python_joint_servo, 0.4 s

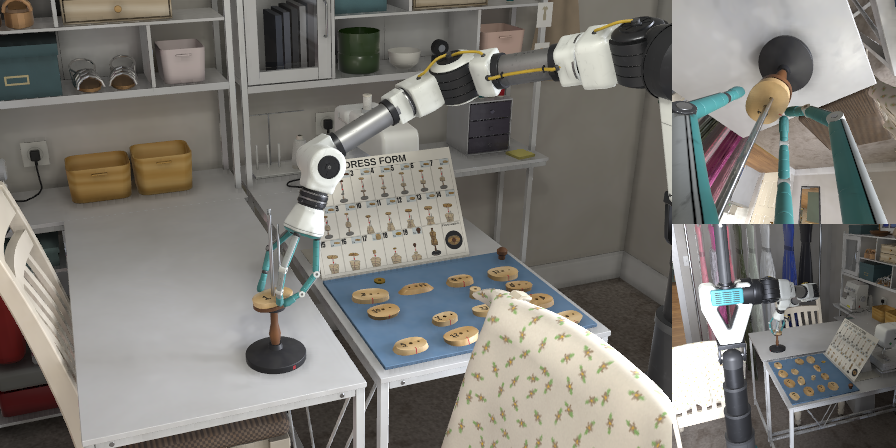R joints 69 57 -93 62 -81 43 67, 677 -403 910, 38 16 -91, -38 93 0, 46, tips 0 -72 198, 7 4 199, -7 4 199. Torso joints 514. Base. Camera 1037 1018 1698, -29 -87 -39, -95 32 -1
arm.servo_j([1.196, 0.990, -1.621, 1.077, -1.413, 0.756, 1.176])
arm.gripper.move(0.046)
arm.move_thumb(0.000, -0.072, 0.198)
arm.move_index(0.007, 0.004, 0.199)
arm.move_middle(-0.007, 0.004, 0.199)
torso.move(0.514)
base.move(0.000, 0.000, 0.000)

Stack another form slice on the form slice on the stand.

arm.servo_j([1.223, 1.010, -1.622, 1.111, -1.429, 0.779, 1.202])
arm.gripper.move(0.047)
arm.move_thumb(0.000, -0.071, 0.199)
arm.move_middle(-0.008, 0.004, 0.199)
